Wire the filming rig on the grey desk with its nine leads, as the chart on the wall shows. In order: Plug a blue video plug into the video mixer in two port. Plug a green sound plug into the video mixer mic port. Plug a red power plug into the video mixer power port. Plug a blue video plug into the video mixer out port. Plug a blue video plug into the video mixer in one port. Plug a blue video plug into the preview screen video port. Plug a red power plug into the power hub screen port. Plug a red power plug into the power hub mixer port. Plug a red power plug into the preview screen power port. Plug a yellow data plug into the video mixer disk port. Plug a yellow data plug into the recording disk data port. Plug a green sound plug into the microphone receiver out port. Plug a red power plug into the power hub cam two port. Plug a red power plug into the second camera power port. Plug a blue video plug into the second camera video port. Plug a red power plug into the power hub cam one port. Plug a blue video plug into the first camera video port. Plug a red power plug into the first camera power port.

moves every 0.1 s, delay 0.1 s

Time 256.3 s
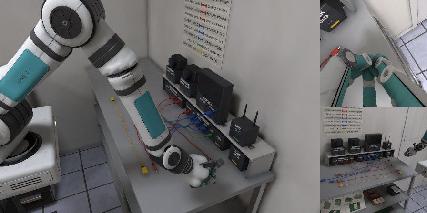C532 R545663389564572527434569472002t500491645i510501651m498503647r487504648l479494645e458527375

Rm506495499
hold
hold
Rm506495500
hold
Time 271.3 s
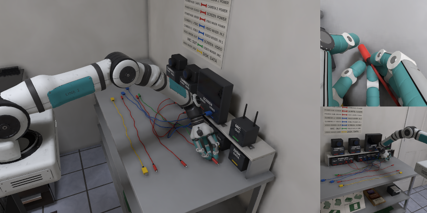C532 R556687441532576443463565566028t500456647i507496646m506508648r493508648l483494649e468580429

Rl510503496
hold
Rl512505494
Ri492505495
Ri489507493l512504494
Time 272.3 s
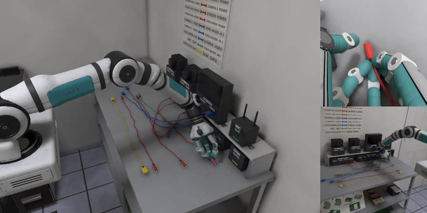C532 R556686441533575443462566565030t500456647i507499645m506511649r493510649l490498648e468578429

R493477503500491500500
R481480499499492499500
R469486493500494500500
R463489489500495500500
R463489489500495500500
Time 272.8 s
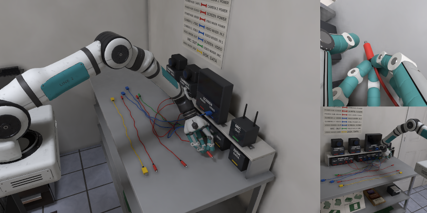C532 R548677441541574447455567559030t500456647i507499645m506511649r493510649l490498647e463560428

R463489490500495501500
R466489490500496501500
R479493493500498500500
R493498497
R499500499
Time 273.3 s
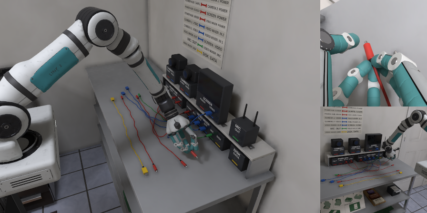C532 R531672435546574451450567555030t500456647i507499645m506511649r493510649l490498647e455544426

hold
R499497499500499500500
R495488504499493498500
R492480509497487497500
R490477511497484496500
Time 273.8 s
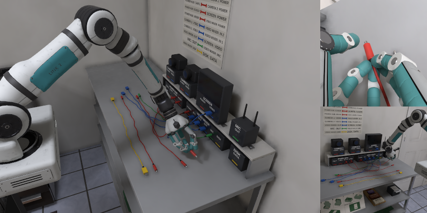C532 R531670436549573453448568552030t500456647i507499645m506511649r493510649l490498647e453542426

R489478512497484496500
R490479513497484496500
R490481514498484496500
R490482515499483496500
R490483517499483496500
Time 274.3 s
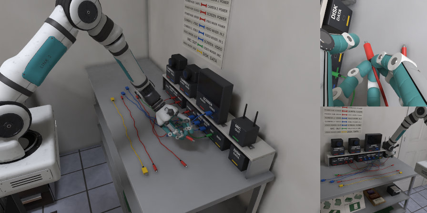C532 R525658444567567467441574531030t500456647i507499645m506511649r493510649l490498647e443532425

R490484518499484496500
R491486519499484497500
R492487519500483497500
R493488520500483497500
R494490521500483497500
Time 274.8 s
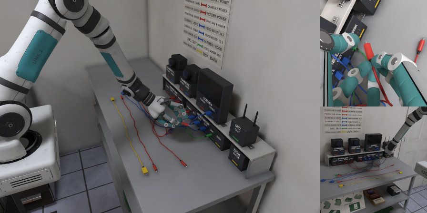C532 R521650455578561489439579511030t500456647i507499645m506511649r493510649l490498647e436525422

R495492522500483498500
R498493524500483498500
R501495524500483498500
R504499525500483498500
R508502525500483498500
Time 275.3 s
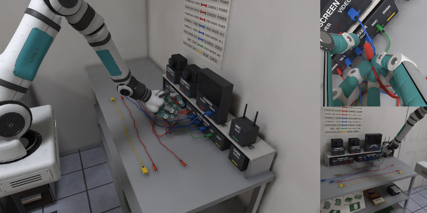C532 R519646470580558515443581491030t500456647i506499645m506511649r493510649l490498647e434523421

R515506526500484498500
R523509526501487497500
R531513524502493497500
R535515520502498497500
R529510513
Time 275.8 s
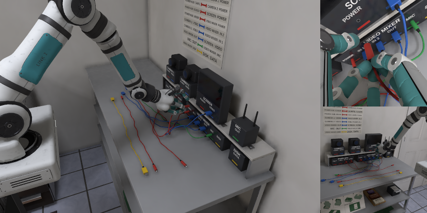C532 R528651486577554534450584478030t500456647i506499645m506511649r493510649l490498647e442531425

R518502506
R508497501501501500500
R502498499
hold
hold
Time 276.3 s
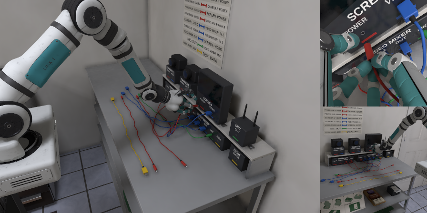C532 R537654490577553534451585479030t500456647i506499645m506511649r493510649l490498647e447537427

hold
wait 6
R505500501502500497500
R510500502503499495500
R509500502
R505499500
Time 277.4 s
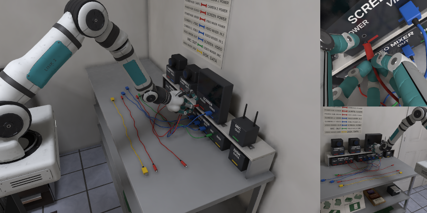C532 R540654491579549536454587481030t500456647i506499645m506511649r493510649l490498647e448539428

R503498500
R504498501
R505498501
R505498501
R506498501i497498499
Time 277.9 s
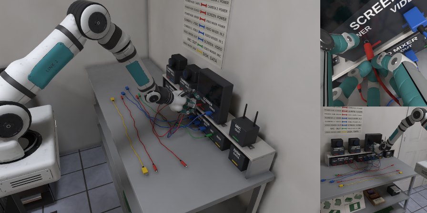C532 R542654492579549536455587481031t500456647i506500645m506511649r492511649l489499647e449540428

R507498502i496496499r503495497
R509497503r506491495
R510497503i496497499r508487493
R512497504r509486491
R510499503500500499500i494500497r509485490l509500495
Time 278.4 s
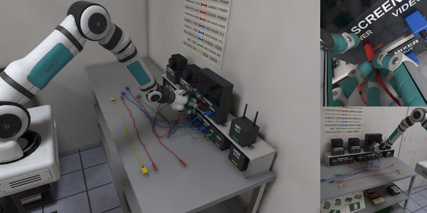C532 R544653493579549536455587481030t500456647i508499645m507511649r494509648l491500646e450541428

R504497501
R500498499
R497499498
R495499497
hold
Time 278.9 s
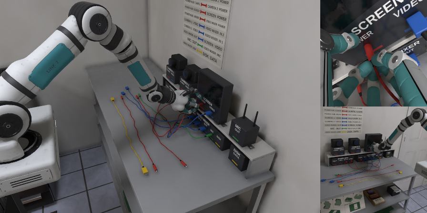C532 R544654493580549536455587481028t500456647i508497646m508510649r494507648l491498646e450541429

R497499498
Ri494502497r502500499
Ri494501497l508504495
Rt500514500i510498500m504507499r493511500l494499499
Rt500518500i520496499m508512498r487517498l481495500
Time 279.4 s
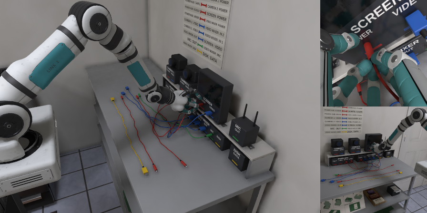C532 R543654493580548536456588481028t500456647i509495647m508509649r495508648l491496646e450541429

Ri522496499r489513499l480495501
Ri511498501r495507500l488496502
Ri501499501r499501501l497499501
Ri497500501
hold
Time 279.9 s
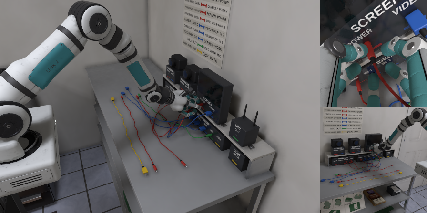C532 R543654493580548536456587481037t500474647i528492646m515520646r484522647l474492647e449541428

R499498498t500498500i501500500m501502500r499501500l499500500
R497496497t500495500i504499500m503504500r497504500l495498500
R494492497t500492500i508498500m505507500r495506500l492497500
R490484496t500490500i510497500m506509500r494508500l490497500
R486476493t500489500i511496500m506509500r494509500l489497500
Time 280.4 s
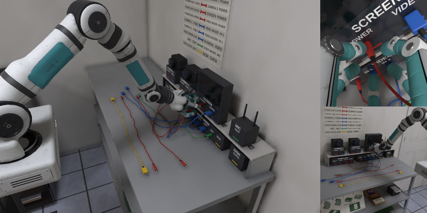C532 R542653492580548536456587481046t500469647i529491647m518524647r482525647l471490647e449539428

R480471490t500490500i510497500m506508500r494508500l490497500
R473470488500501501500r496506500
R470478483499506503500i503499500
R470488479498512505500
R474496475498515507500
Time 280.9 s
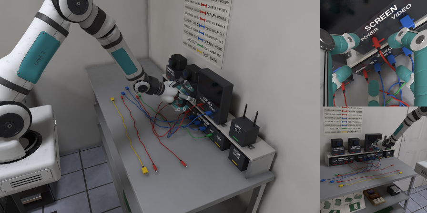C532 R530639486580550533453587482071t500456647i541487647m526535647r474535647l459487647e438526422

R479500473498516508500
R484502472498516508500
R488504473499517508500
R492507473499517509500
R495508473500516510500
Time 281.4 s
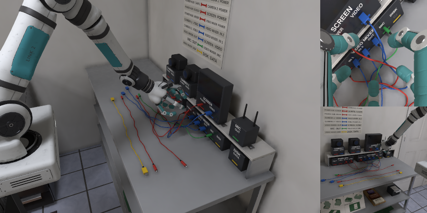C532 R520640471578562508438579495072t500456647i542487647m526535647r474536647l458487647e431520419

R498509474501516510500
R499510475501516509500
R500511477501515510500
R501512478502515510500
R502512479504515510500
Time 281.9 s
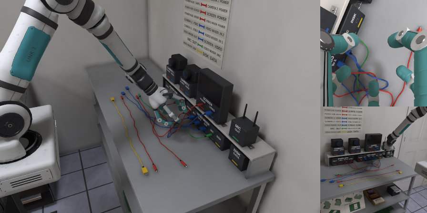C532 R519646457565575487427566516072t500456647i542487647m526535647r474536647l458487647e433521417

R503513479504515510500
R504513480504515509500
R503514481505515509500
R503514483506514510500
R504514484507513510500
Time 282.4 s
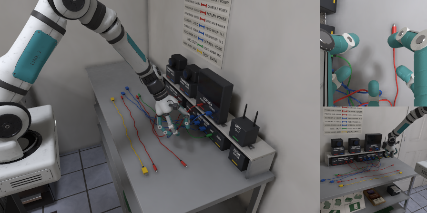C532 R521654446544587477424550542072t500456647i542487647m526535647r474536647l458487647e441524416

R504515485507513509500
R504515486508514509500
R503516488509513509500
R503516490509512509500
R502517491509513509500
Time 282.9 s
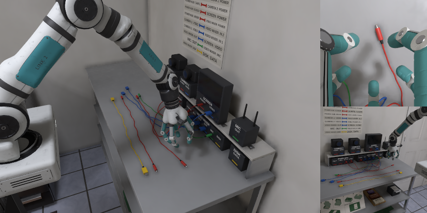C532 R523663440522596481431529566072t500456647i542487647m526535647r474536647l458487647e450529413

R502517493510513509500
R502517496511512508500
R501517497510510507500
R499516498507506504500
R499513499
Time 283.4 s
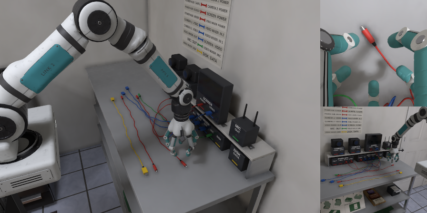C532 R523673437502600496445505584072t500456647i542487647m526535647r474536647l458487647e459536409

R499507499
R499501499500500500500
hold
hold
R500499499i489503500l511503500
Ri492502502l508502502
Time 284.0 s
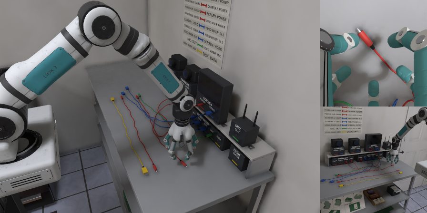C532 R523677437501600498447502585072t500456647i542487647m526535647r474536647l458487647e461539409

Ri492502502l508503502
Ri492503502l508503502
Ri490503500l510503500
Ri488504498l512504498
Ri489504497l512504497
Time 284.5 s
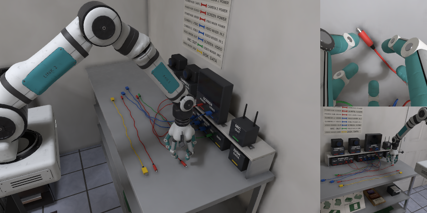C532 R523677438501600498447502585072t500456647i529490649m526535647r474536647l471491649e461539409

hold
hold
R501505495
R504512492501500501500
R505514491i499500500
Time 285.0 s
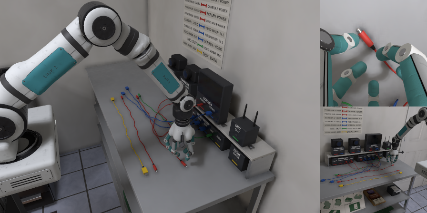C532 R524678437501600498447502585072t500456647i518494646m526535647r474536647l482494647e461539409

R504513492501499500500
R502513494
R500512497
R499510499
R499506500
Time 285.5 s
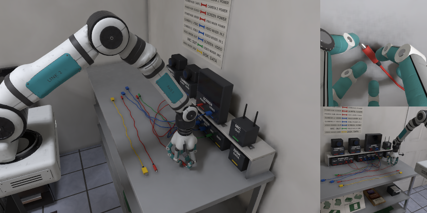C532 R526686434500600500446500584072t500456647i517494646m526535647r474536647l483494646e466545408

R499503499
R500500499
R500499499
hold
Ri492503500l508503500
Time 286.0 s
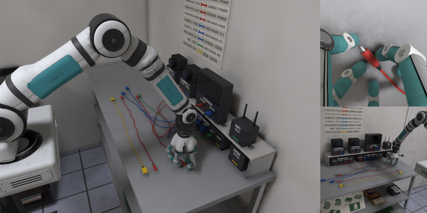C532 R526688434500600500446500584072t500456647i517494646m526535647r474536647l483494646e466546409

hold
Ri492503499l508503499
Ri495502500l505501500
Ri493502499l507501499
Ri491502498l509502498
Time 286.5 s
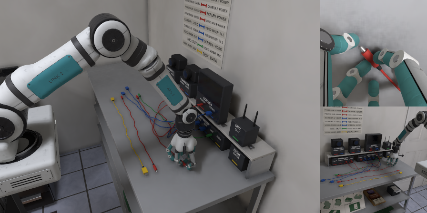C532 R526688434500600500446500584072t500456647i511497647m526535647r474536647l489497648e466546409

Ri488502496l512502496
Ri486502493l514502493
Ri487501493l513501493
Ri491499495l509499495
hold
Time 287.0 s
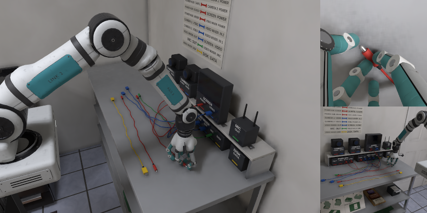C532 R526688434500600500446501584072t500456647i510498649m526535647r474536647l491498649e466546409

hold
R499497499
R499494499
R499491499i498501497l502501497
R499490499i501502498l498502499
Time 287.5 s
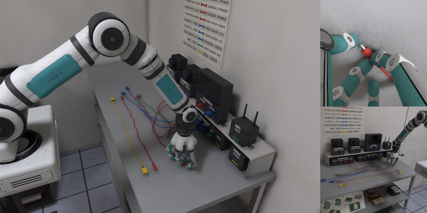C532 R526687434500600500446500584072t500456647i507496648m526535647r474536647l493496648e466545408

R499493499i501501499l499501499
hold
Ri500500501
Rl500500501
Ri508497501l492497501
Ri508497501
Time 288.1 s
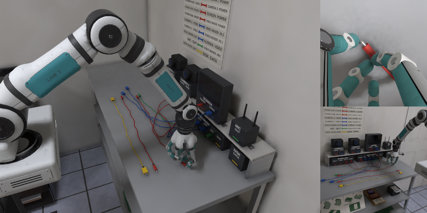C532 R526684434500600500446500584072t500456647i508498647m526535647r474536647l492498647e465543408

Ri508497501l492497501
Ri505498500l495498500
hold
hold
hold
hold
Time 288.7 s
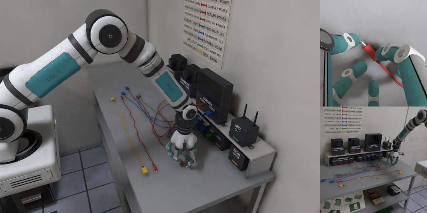C532 R526684434500600500446500584072t500456647i518494647m526535647r474536647l483494647e465543408

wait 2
R496485505499500500500t500504500i521493500m498498500r502497500l479493500
R493473510498500499500t500500499i524492500m500501500r500500499l475492500
R494479507t500499500m500501500
R497493502r499501500
Rl496499500
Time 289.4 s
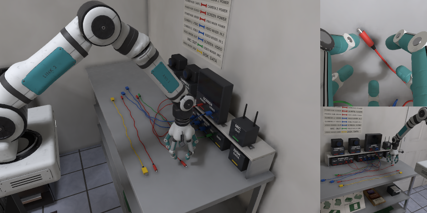C532 R523677437501600498446503584071t500456647i539487647m526535647r475535646l460487647e461538409

hold
hold
hold
Ri492503502l508503502
hold
Ri492503502l508503502
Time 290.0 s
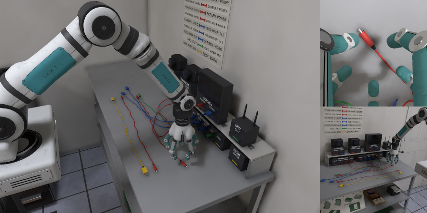C532 R524677437501600498446502584072t500456647i538487648m526536647r474536647l461488648e461539409

Ri490503500l510503501
Ri489504499l511503500
Ri488504498l512504498
Ri489504498l512504497
hold
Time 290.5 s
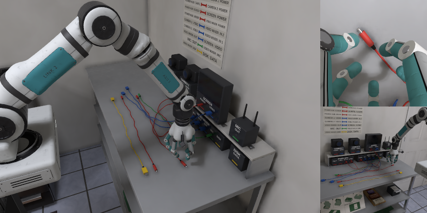C532 R524677437501600498446502584072t500456647i523493648m526536647r474536647l476492648e461539409

Ri496501499
hold
hold
R501506497501500500500
R502512495
R502515493502500501500
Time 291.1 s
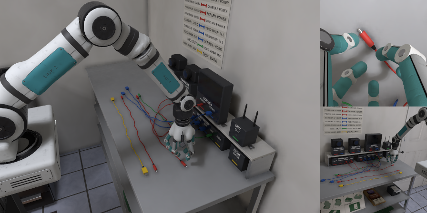C532 R524678437501600498446502584072t500456647i518494647m526536647r474536647l483494647e462539409

R502514494
R501514496
R500512498
R499509499
R498506499
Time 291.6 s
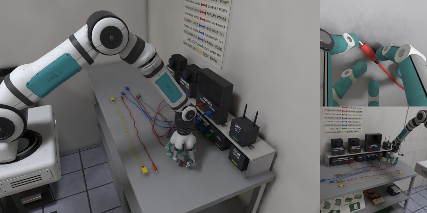C532 R525686435500600500446500584072t500456647i518494647m526536647r474536647l483494647e465545409

R495503498500502500500
R491500496500505500500
R488499495501507500500
R485499494501508500500
R483499493500509500500
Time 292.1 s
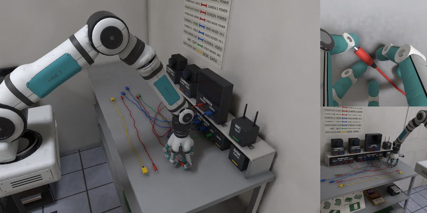C532 R522688434500600500452500588072t500456647i518494647m526536647r474536647l483494647e465544409

R482499493500510500500
R481499493500510500500
R481499492500510500500
R484499493500509500500
R486499494500508500500
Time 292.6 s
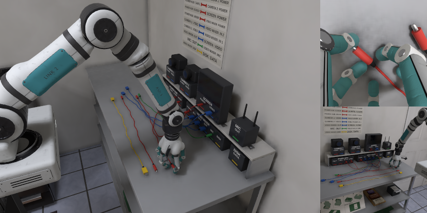C532 R512688430500600500469500595072t500456647i518494647m526536647r474536647l483495647e462539408

R490499496500505501500
R495498497500503501500
R498492498
R500483499
R501468500
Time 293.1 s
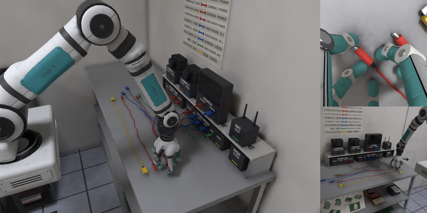C532 R508687428500600500477500597072t500456647i518494647m526536647r474536647l483495647e460537407

R500460499
R499473499
R499491499
hold
hold
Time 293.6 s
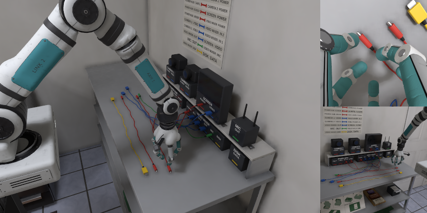C532 R508674429500600500477500597072t500456647i518494647m526536647r474536647l483495647e454528404

hold
hold
R500487498t500504500i521493500m498497500r502498500l478493500
R500477499t500501500i524492500m501500500r500500499l475492500
R499482499t500499500m501500500r500501500
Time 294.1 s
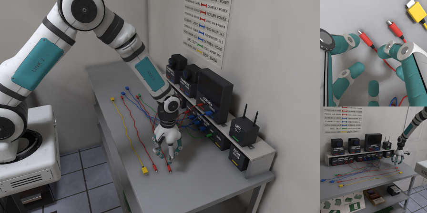C532 R508670429500600500477500597069t500458647i527491647m525535647r475535647l473491647e453527403

Rm501501500r499501500
hold
hold
hold
B500506500
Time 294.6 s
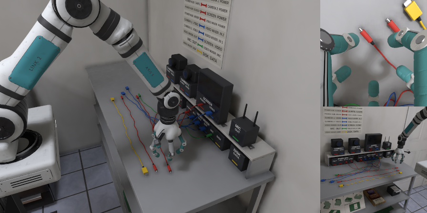C532 R508668429500600500477500597072t500456647i542486647m526535647r474535646l458486647e450525402

B500516500
B500527501
B500537501
B500546501
B500553501
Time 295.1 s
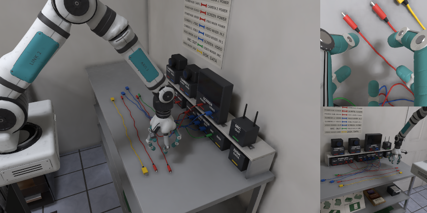C532 R503668441500600500477500597072t500456647i542486647m526535647r474535646l458486647e446525413

B500558501
B500560501
B500561502
B500560502
B500557501
